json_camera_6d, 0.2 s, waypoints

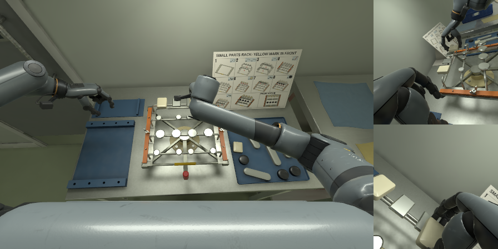R 34 -98 718, 0 51 86, -6 -86 51, 50, tips 17 13 124, 27 79 125, 6 79 124, -13 42 58. L -323 -64 640, 23 58 78, -76 61 -23, 24, tips 17 -18 124, 26 -74 125, 6 -44 75, -13 -40 66. Base. Head 0 60. Camera 754, 0 -50 -87
{"right": {"position": [0.034, -0.098, 0.718], "rotation": [-0.998, 0.055, -0.033, -0.065, -0.858, 0.510], "gripper": 0.050, "thumb": [0.017, 0.013, 0.124], "index": [0.027, 0.079, 0.125], "middle": [0.006, 0.079, 0.124], "ring": [-0.013, 0.042, 0.058]}, "left": {"position": [-0.323, -0.064, 0.640], "rotation": [0.606, 0.539, -0.585, -0.761, 0.607, -0.229], "gripper": 0.024, "thumb": [0.017, -0.018, 0.124], "index": [0.026, -0.074, 0.125], "middle": [0.006, -0.044, 0.075], "ring": [-0.013, -0.040, 0.066]}, "base": [0.000, 0.000, 0.000], "head": [-0.002, 1.046]}

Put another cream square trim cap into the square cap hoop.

{"right": {"position": [-0.046, -0.116, 0.733], "rotation": [-0.999, 0.033, -0.017, -0.037, -0.862, 0.505], "gripper": 0.035, "thumb": [0.017, 0.020, 0.123], "index": [0.027, 0.076, 0.124], "middle": [0.006, 0.076, 0.124], "ring": [-0.013, 0.041, 0.059]}, "left": {"position": [-0.323, -0.063, 0.641], "rotation": [0.605, 0.539, -0.586, -0.761, 0.608, -0.228], "gripper": 0.024, "thumb": [0.017, -0.018, 0.124], "index": [0.026, -0.074, 0.125], "middle": [0.006, -0.044, 0.075], "ring": [-0.013, -0.041, 0.066]}, "base": [0.000, 0.000, 0.000], "head": [-0.001, 1.046]}
